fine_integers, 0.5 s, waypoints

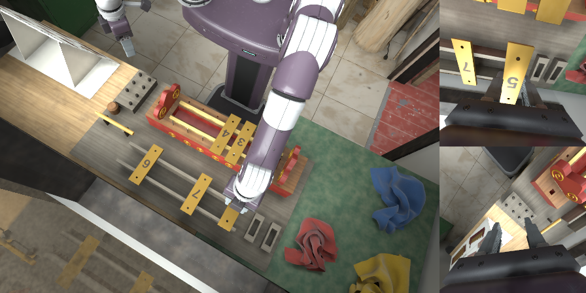R 340 -266 1017, -1 0 -100, 56 83 0, 50. L 579 269 917, 16 0 -99, 0 100 0, 40. Base. Camera 716 249 1675, -33 -14 -93, -50 87 5
33956,-26588,101676,-9203,-29952,-8,4963,57890,26888,91683,-73,29811,-20,3962,0,0,0

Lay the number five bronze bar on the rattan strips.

33953,-26644,101655,-9205,-29960,-22,4963,44560,13290,93020,-221,29913,170,40,-12,10,1
